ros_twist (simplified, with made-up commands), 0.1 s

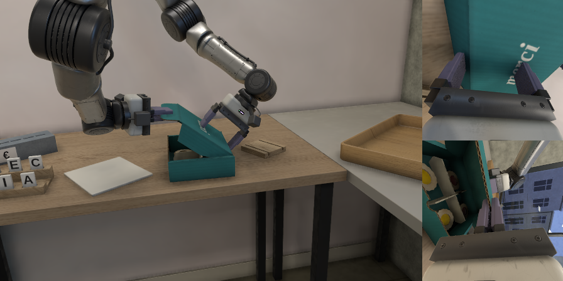R 94 -10 957, 99 8 -10, 11 -3 99, 2. L 233 -23 884, -67 18 -72, -69 19 69, 90. Base. Camera -139 -894 1181, 35 88 -32, 92 -39 -4

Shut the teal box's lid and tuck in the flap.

right_twist: {linear: {x: 0.004, y: -0.002, z: -0.041}, angular: {x: -0.26, y: -1.07, z: 0.00}}
right_gripper: {position: 0.000}
left_twist: {linear: {x: 0.000, y: 0.000, z: 0.000}, angular: {x: 0.00, y: 0.00, z: 0.00}}
left_gripper: {position: 0.090}
cmd_vel: {linear: {x: 0.000, y: 0.000}, angular: {z: 0.00}}
